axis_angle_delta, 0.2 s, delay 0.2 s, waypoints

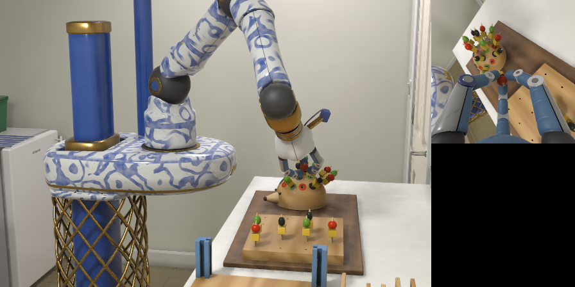R 438 -193 142, 17 69 -71, 21 -73 -65, 14, tips 0 -16 146, 11 7 146, -13 8 146. Base. Camera 558 -1656 503, -22 96 -20, 98 22 -1

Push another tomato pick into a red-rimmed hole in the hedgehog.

position: -0.4 2.9 -1.6; rotation: 0.74 0.67 -0.01 6.6; gripper: 0.0; thumb: 0.0 0.5 -0.2; index: -0.4 -0.2 -0.2; middle: 0.6 -0.6 -0.4
base: 0.0 0.0 0.0
